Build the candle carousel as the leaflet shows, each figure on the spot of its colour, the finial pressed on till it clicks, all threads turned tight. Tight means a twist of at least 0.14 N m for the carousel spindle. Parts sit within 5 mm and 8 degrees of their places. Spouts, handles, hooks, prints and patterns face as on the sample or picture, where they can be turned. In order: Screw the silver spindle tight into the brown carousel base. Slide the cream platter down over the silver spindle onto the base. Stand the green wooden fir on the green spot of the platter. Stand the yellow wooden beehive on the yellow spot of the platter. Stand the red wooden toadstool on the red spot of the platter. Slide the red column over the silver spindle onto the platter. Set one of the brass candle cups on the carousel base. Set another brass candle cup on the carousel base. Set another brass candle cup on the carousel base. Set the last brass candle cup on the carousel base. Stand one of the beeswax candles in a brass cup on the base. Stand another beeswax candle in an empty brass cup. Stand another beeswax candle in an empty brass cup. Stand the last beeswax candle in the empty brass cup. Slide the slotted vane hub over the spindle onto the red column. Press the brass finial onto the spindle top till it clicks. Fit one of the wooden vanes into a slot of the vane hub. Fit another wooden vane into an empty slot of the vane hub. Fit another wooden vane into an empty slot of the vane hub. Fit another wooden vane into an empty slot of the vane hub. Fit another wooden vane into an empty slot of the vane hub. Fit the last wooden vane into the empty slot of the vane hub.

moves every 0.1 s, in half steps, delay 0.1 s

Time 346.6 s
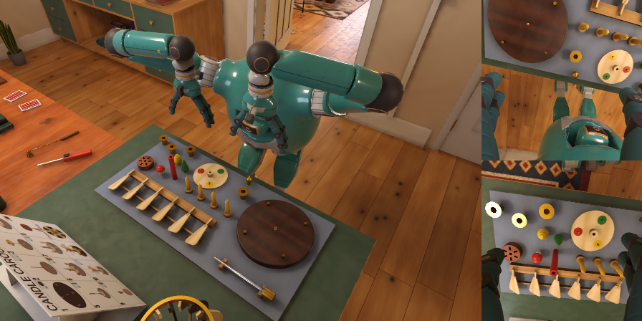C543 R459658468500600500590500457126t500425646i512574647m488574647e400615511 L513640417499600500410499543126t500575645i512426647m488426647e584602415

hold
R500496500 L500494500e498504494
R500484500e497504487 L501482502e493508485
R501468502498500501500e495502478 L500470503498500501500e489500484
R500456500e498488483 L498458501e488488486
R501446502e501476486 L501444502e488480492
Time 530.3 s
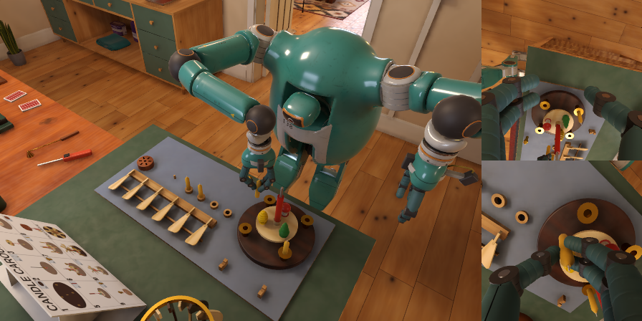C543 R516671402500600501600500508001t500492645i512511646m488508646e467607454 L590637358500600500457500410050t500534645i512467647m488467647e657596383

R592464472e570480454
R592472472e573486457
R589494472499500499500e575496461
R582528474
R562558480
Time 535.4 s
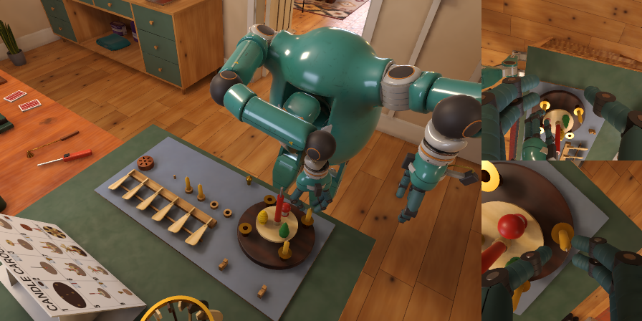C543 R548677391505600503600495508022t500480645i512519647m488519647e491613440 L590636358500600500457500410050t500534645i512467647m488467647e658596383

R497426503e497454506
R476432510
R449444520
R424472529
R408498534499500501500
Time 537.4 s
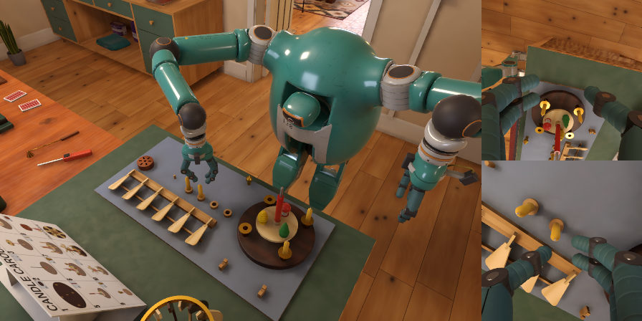C543 R467685423500600500600500508022t500480645i512519647m488519647e441614492 L590636358500600500457500410050t500534645i512467647m488467647e658596383

hold
hold
hold
R500518497
R499536496500502500500
R499546499
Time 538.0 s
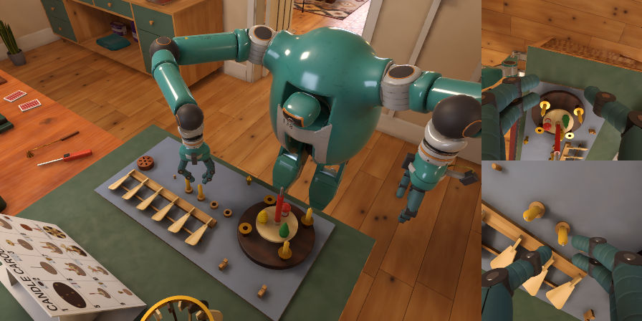C543 R466688423500600500600500508022t500480645i512519647m488519647e441616492 L590636358500600500457500410050t500534645i512467647m488467647e658596383

R499548499t500504500i500495500m500496500
R500540500t500505500i500494500m500495500
R500528500t500505500i500494500
R500512500500500500500t500505500i500494500m500495500e501500496
R500504500t500505500i500494500m500495500
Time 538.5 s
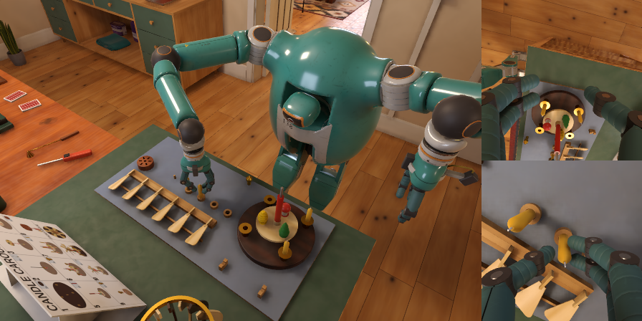C543 R466698423500600500600500508013t500485645i512514647m488515647e441621491 L590636358500600500456500410050t500534645i512467647m488467647e658596383

Rt500505500i500494500m500495500
Rt500505500i500494499m500495500
Rt500502499i500497499m500498499
Rt500507497i500494497m500495498
Rt500511494i500491495m500492496
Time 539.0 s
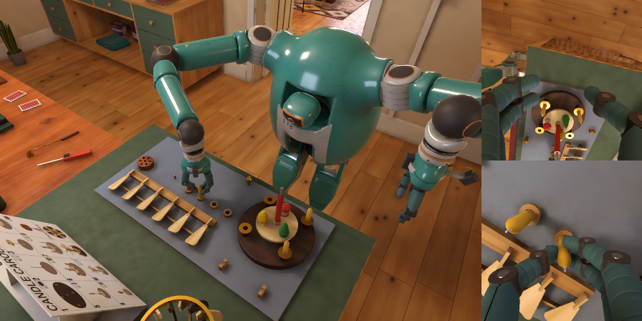C543 R466698423500600501600500508004t500489646i512509647m488511647e441620490 L590636358500600500457500410050t500534645i512467647m488467647e658596383

Rt500513494i500490495m500491496
R500498500t500513494m500490496
R500492500
R500482500i500490496
R500464500
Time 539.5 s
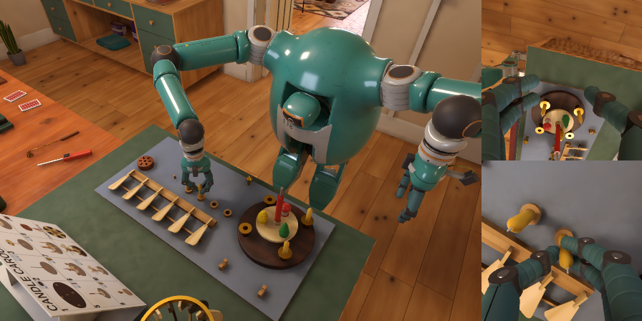C543 R466696423500600500600500508001t500491645i512507646m488510646e441619491 L590636358500600500457500410050t500534645i512467647m488467647e658596383

R506450497501504501500
R524454479501518501500
R545464454501536499500t500507497i500496499m500493498
R559474440501548499500
R566478433500552500500m500493497e537492425
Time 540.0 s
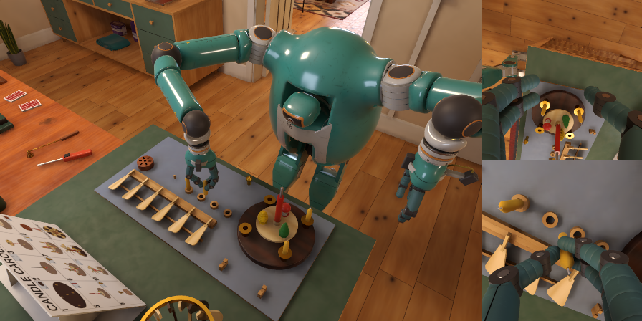C543 R474686415500600501599500484000t500491645i512504646m488511647e445616481 L590636358500600500457500410050t500534645i512467647m488467647e657596383

R569480430500554500500i500496498e544490423
R569480430500556500500
R569482430500556500500
R570482431499556499500
R567484434497554500500
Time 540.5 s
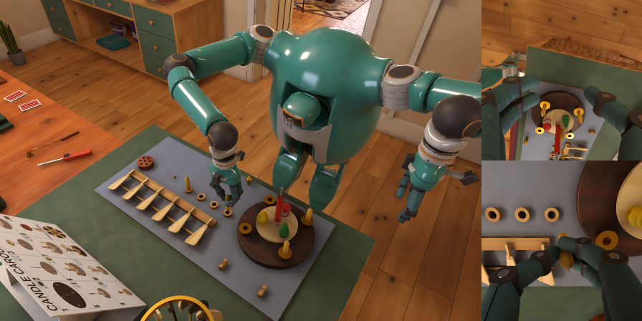C543 R493680395501600501577500436000t500491645i512504645m488511647e459614461 L590636358500600500457500410050t500534645i512467647m488467647e657596383

R559490440499550501500
R542502457500534500500
R522514477500518500500
R507514490
R500506497497502500500
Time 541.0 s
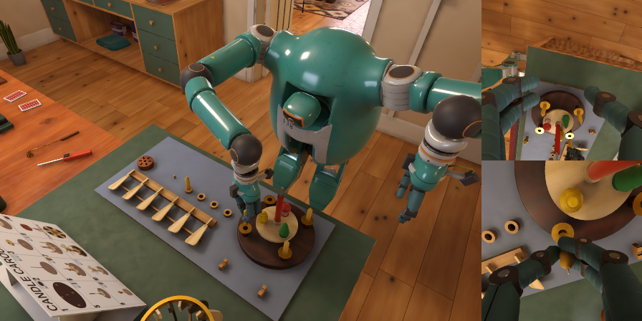C543 R503681385500600501557501418000t500491645i512504645m488511647e470616451 L590636358500600500456500410050t500534645i512467647m488467647e657596383

Re497492503
hold
hold
R499510504497500500500
R496516507493500501500
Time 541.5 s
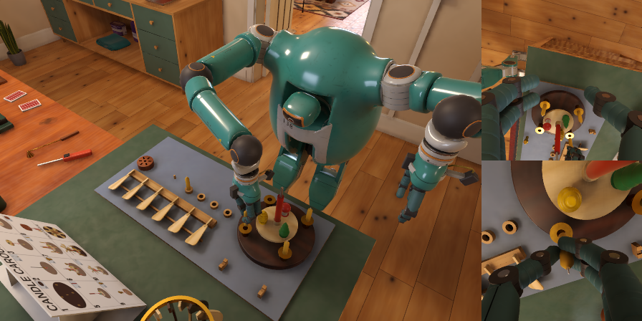C543 R503682385500600499557499418000t500491645i512504645m488511647e469615452 L590636358500600500457500410050t500534645i512467647m488467647e658596383

R497518506493500501500
R499516504493500501500
R500510503
hold
R500500500
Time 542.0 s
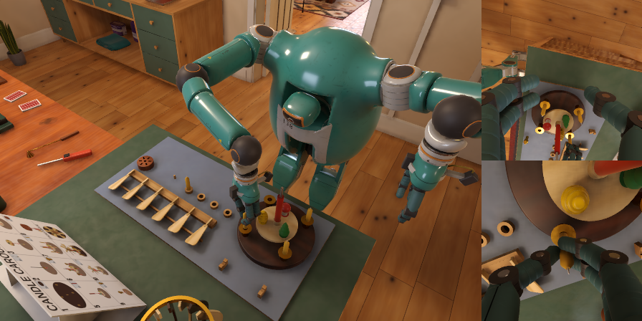C543 R502685386499600494557496418000t500491645i512504645m488511647e467617454 L590636358500600500457500410050t500534645i512467647m488467647e658596383

hold
R500502500
R501506499
R501512499
R500518500
R499524501t500508496
R499530501t500509496i500495498m500491497
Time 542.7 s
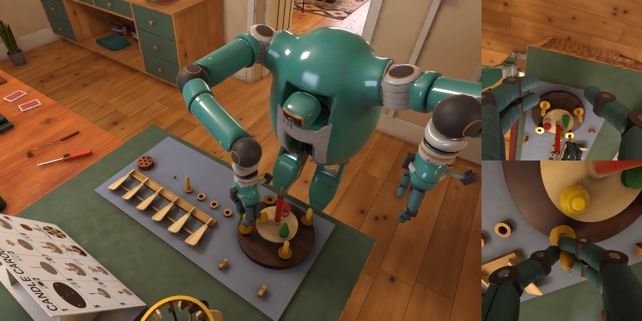C543 R503688386499600494557495418000t500491645i512504645m488511646e467618454 L590636358500600500457500410050t500534645i512467647m488467647e658596383

R500528500t500510495i500494497
R500520500t500511495m500490496
hold
hold
R499506501
R499502501t500510496
